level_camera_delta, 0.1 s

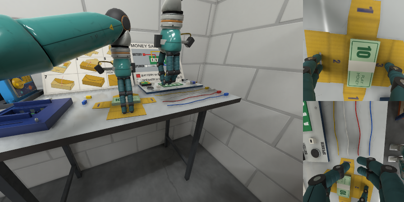R 47 77 362, -4 98 18, 37 18 -91, 14, tips 0 -16 146, 12 15 146, -12 15 146. L -97 154 354, 0 100 1, -29 0 96, 126, tips 0 74 145, 12 -73 147, -12 -73 147. Base. Camera 171, 0 41 91, 100 0 0

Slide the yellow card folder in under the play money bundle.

R500500500500500500501t500500500i500500500m500500500 L505502469499493499500t500500501i500500500m500500500 B500500500
